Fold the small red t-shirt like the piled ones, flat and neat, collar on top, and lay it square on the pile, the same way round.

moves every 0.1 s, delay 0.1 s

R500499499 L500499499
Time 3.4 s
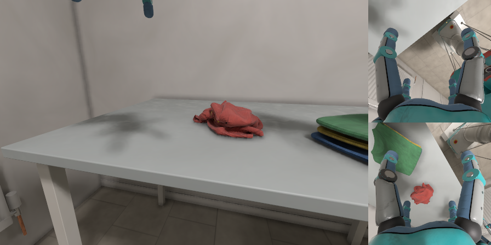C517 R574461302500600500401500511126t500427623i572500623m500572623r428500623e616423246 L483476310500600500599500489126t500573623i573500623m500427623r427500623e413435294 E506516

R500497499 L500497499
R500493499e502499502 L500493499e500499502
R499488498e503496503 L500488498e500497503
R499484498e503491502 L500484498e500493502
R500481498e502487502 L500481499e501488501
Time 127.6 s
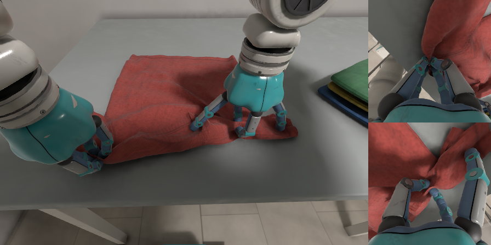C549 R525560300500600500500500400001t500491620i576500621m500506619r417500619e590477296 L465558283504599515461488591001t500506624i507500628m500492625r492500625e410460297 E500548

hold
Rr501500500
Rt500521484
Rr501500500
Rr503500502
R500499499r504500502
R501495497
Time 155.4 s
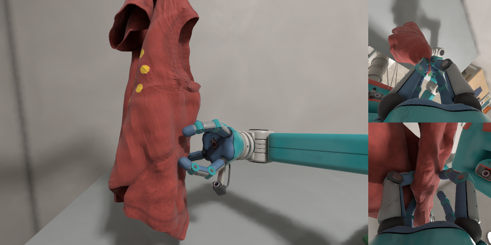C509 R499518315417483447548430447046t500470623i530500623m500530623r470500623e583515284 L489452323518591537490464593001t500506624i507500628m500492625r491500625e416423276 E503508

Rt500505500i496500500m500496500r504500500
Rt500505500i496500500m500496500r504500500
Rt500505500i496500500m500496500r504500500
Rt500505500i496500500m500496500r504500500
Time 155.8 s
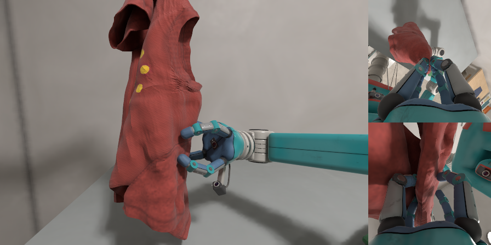C509 R499518315417483447548430447036t500476623i526500623m500526623r474500623e583515284 L489452323518591537490464593001t500506624i507500628m500492625r491500625e416423276 E503508

Rt500505500i496500500m500496500r504500500
Rt500505500i496500500m500496500r504500500
Rt500505500i496500500m500496500r504500500
Rt500505500i495500500m500495500r505500500
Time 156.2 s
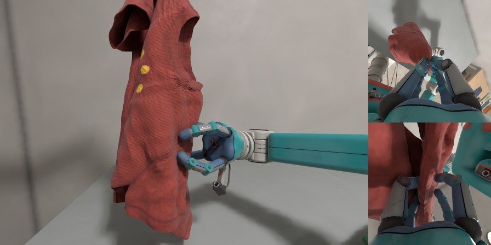C509 R499518315417483447548430447024t500483623i521500623m500521623r479500623e583515284 L489452323518591537490464593001t500506624i507500628m500492625r491500625e416423276 E503508

Rt500505500i495500500m500495500r505500500
Rt500505500i495500500m500495500r505500500
Rt500505500i495500500m500495500r505500500
Rt500505500i495500500m500495500r505500500
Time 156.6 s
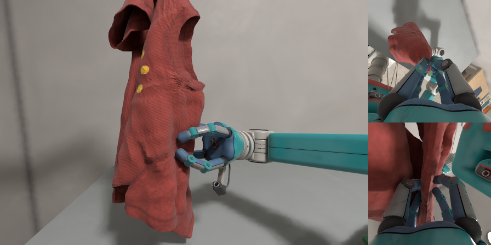C509 R499518315417483447548430447012t500490623i515500623m500515623r485500623e583515284 L489452323518591537490464593001t500506624i507500628m500492625r491500625e416423276 E503508

Rt500505500i495500500m500495500r505500500
Rt500505500i495500500m500495500r505500500
Rt500506500i494500500m500494500r505500500
Rt500504499i492500499m500493500r506500500
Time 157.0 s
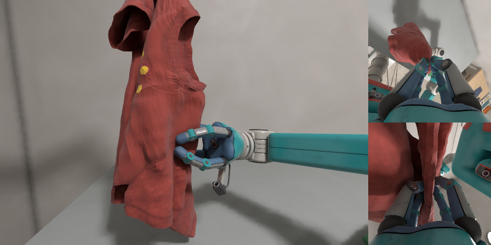C509 R499518315417483447548430447004t500493624i512500624m500511624r489500624e583515284 L489452323518591537490464593001t500506624i507500628m500492625r491500625e416423276 E503508

Rt500502498i491500498m500492499r507500499
Ri492500499m500489500r510500501
Ri495500497m500492499r511500499
Rt500511495i485500492m500484491r519500492
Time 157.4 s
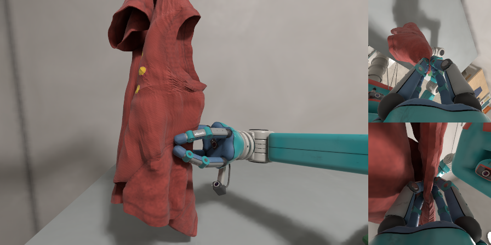C509 R499518315417483447548430447004t500492625i511500626m500510628r490500627e583515284 L489452323518591537490464593001t500506624i507500628m500492625r491500625e416423276 E503508

Rt500521487i470500479m500467476r531500475
Rt500530477i459500463m500457458r541500457
Rt500531475i457500459m500455455r542500454
Rr541500457
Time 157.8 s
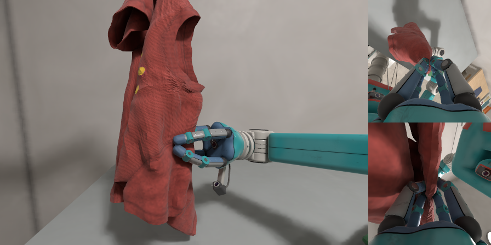C509 R499518315417483447548430447000t500494624i510500626m500508627r493500627e583515284 L489452323518591537490464593001t500506624i507500628m500492625r491500625e416423276 E503508

Rm500456457
Rr540500459
hold
hold
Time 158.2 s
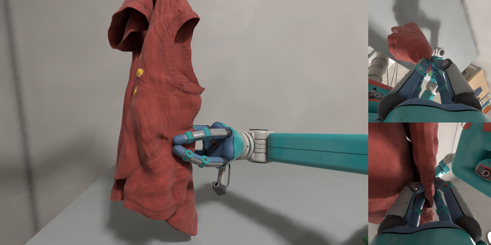C509 R499518315417483447548430447000t500494624i509500625m500508627r493500625e583515284 L489452323517591537490464593001t500506624i507500628m500492625r491500625e416423276 E503508

hold
hold
hold
hold
hold
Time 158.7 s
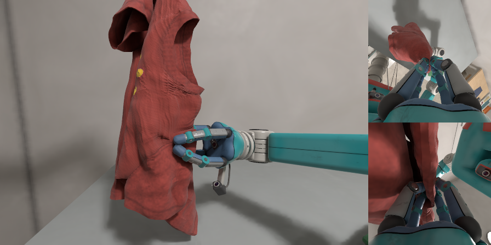C509 R499518315417483447548430447000t500495624i509500626m500508627r494500625e583515284 L489452323517591537490464593001t500506624i507500628m500492625r491500625e416423276 E503508

Rr539500460
hold
Rm500455456
hold
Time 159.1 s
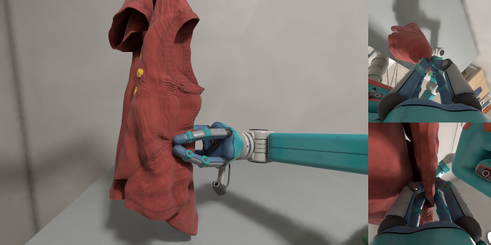C509 R499518315417483447548430447000t500495624i509500626m500509627r494500625e583515284 L489452323517591537490464593001t500506624i507500628m500492625r491500625e416423276 E503508

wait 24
Rr539500461
hold
hold
hold
hold
hold
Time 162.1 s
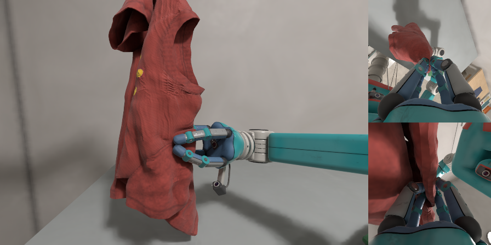C509 R499518315417483447548430447000t500495624i510500626m500509627r494500624e583515284 L489452323517591537490464593001t500506624i507500628m500492625r491500625e416423276 E503508

hold
hold
R502498500501501498500 L498498499
R505496501501502497500 L497498500500499500500
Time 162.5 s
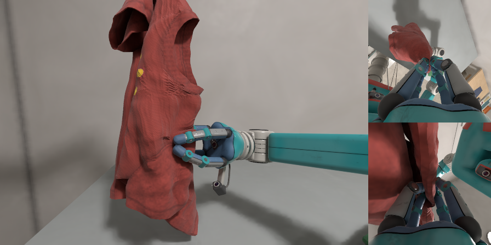C509 R499518315417483447548430447000t500496623i510500626m500509627r494500624e583515284 L489452323518591537490464593001t500506624i507500628m500492625r491500625e416423276 E503508

R507495501502502496500 L496498501500498499500
R507495500502502495500 L496497501499498499500
R508495501502502494500 L495497501499498499500
R509494502503503493500 L495498502499497499500
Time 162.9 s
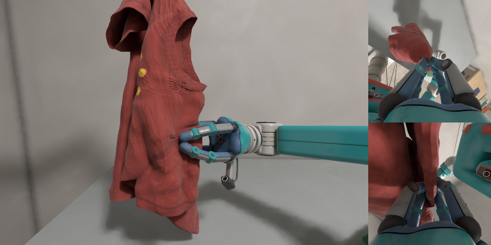C509 R502517316414490450541429443000t500496623i510500626m500509627r494500624e587512284 L487451324518591537487465593001t500506624i507500628m500492625r491500625e415423276 E503508

R510493502503503493500 L494498502499497499500
R510492502503503493500 L494497502499497499500
R511492502504504492500t500528477 L494497502499497499500
R512491503504504491500 L493498503499497499500
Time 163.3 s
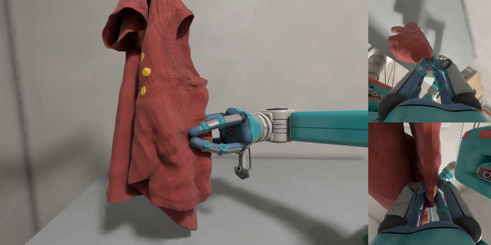C509 R506515317411502454531427439000t500496623i510500626m500509627r494500624e594507284 L485451326517592536483467593001t500506624i507500628m500492625r491500625e413423276 E503508

R512490503504504491500 L493499503499497499500
R512490503504504490500 L492499503498496499500
R512489504504505490500 L492499503498496499500
R513489504504505490500 L492499503498496499500
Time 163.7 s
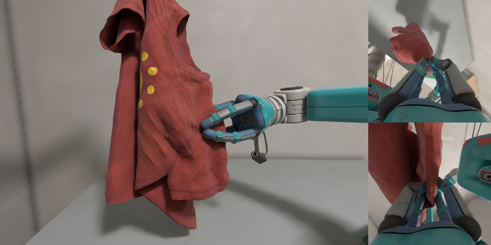C509 R512512319410518460516428433000t500496623i510500626m500509627r494500624e602499283 L482451327517592535477469592001t500506624i507500628m500492625r491500625e412424276 E503508

R513488504505505489500 L493500503498496498500
R513487504505505489500 L493501504499495498500
R513486504505505489500 L492501504499495498500
R513486504505505489500 L492501503498496499500
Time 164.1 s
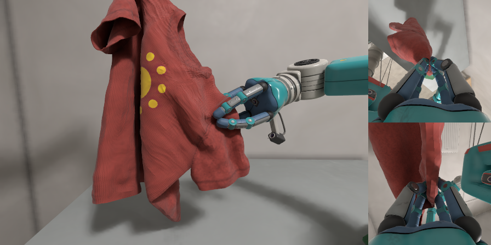C509 R516508321411532468501431428000t500497623i510500626m500509627r494500624e608489281 L479452329517593534471472592001t500506624i507500628m500492625r491500625e410425277 E503508

R513485504505505488500 L493501503498496499500
R513484504505505488500 L494502503498495498500
R512484504505505488500 L494502503498495498500
R512484504505505488500 L493503503498495498500
